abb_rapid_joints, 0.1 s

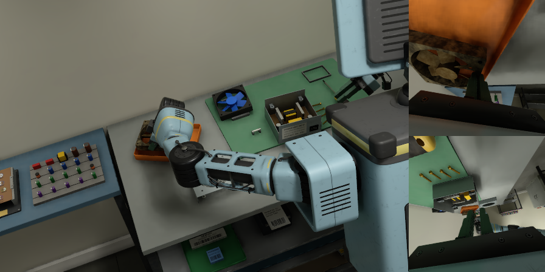R joints 90 43 -75 106 106 -48 -41, 480 -42 153, 1 81 -59, -100 2 1, 14. L joints 95 56 -84 63 -125 70 -101, 603 599 53, 22 45 -87, -90 43 -1, 4. Torso joints 441. Base. Camera -572 575 1235, 69 -10 -71, -26 -96 -13
T_ROB_R: MoveAbsJ [90.3,43.4,-75.0,105.8,106.4,-48.5,-40.5], vmax, fine, tool0;
T_ROB_R: g_MoveTo 14.3;
T_ROB_L: MoveAbsJ [95.3,56.1,-83.7,62.9,-124.8,70.2,-100.7], vmax, fine, tool0;
T_ROB_L: g_MoveTo 3.6;
Set_torso [441.4];
Set_base [0.0,0.0,0.0];

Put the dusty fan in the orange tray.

T_ROB_R: MoveAbsJ [90.3,43.5,-74.9,105.8,106.4,-48.4,-40.5], vmax, fine, tool0;
T_ROB_L: MoveAbsJ [93.7,55.1,-83.9,61.0,-125.1,68.0,-100.3], vmax, fine, tool0;
T_ROB_L: g_MoveTo 0.0;
Set_base [-0.1,0.1,0.0];
